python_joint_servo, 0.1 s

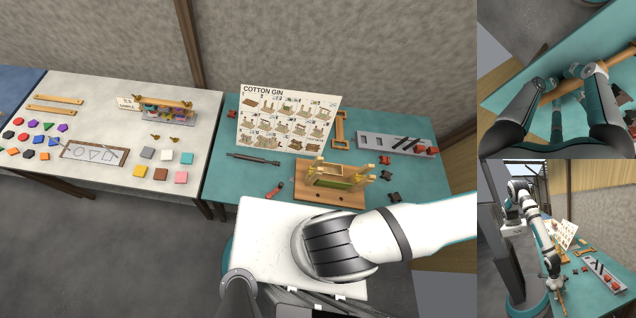R joints 69 62 88 0 30 -69, 267 -530 816, 0 0 -100, 100 0 0, 32, tips 0 -7 147, 29 -8 146, 18 27 148, -18 26 148, -29 -9 146. Torso joints 798. Base. Camera 2 193 1724, 43 7 -90, 16 -99 0
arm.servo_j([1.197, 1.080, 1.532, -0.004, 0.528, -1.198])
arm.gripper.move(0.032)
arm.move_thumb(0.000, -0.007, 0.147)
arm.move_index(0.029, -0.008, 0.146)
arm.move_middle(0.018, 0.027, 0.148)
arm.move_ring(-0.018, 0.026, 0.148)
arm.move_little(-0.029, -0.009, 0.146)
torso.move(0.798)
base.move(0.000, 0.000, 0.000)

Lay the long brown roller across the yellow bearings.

arm.servo_j([1.197, 1.069, 1.539, -0.003, 0.532, -1.198])
arm.gripper.move(0.016)
arm.move_thumb(0.000, 0.007, 0.139)
arm.move_index(0.030, -0.006, 0.146)
arm.move_middle(0.015, 0.014, 0.143)
arm.move_ring(-0.017, 0.012, 0.143)
arm.move_little(-0.030, -0.006, 0.146)
